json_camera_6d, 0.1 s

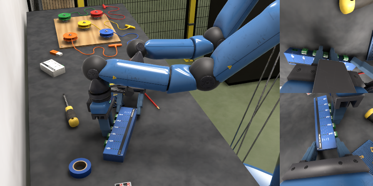R -38 62 1180, -12 97 -20, -98 -9 14, 60. L -103 118 1106, 12 85 51, 17 -53 83, 25. Base. Camera 1565, 0 -84 -54
{"right": {"position": [-0.038, 0.062, 1.180], "rotation": [-0.121, -0.214, -0.969, -0.985, -0.095, 0.144], "gripper": 0.060}, "left": {"position": [-0.103, 0.118, 1.106], "rotation": [-0.977, 0.010, 0.212, 0.175, -0.529, 0.831], "gripper": 0.025}, "base": [0.000, 0.000, 0.000]}

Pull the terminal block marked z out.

{"right": {"position": [-0.038, 0.062, 1.180], "rotation": [-0.122, -0.215, -0.969, -0.985, -0.097, 0.145], "gripper": 0.050}, "left": {"position": [-0.103, 0.118, 1.106], "rotation": [-0.977, 0.010, 0.212, 0.175, -0.529, 0.830], "gripper": 0.000}, "base": [0.000, 0.000, -0.001]}
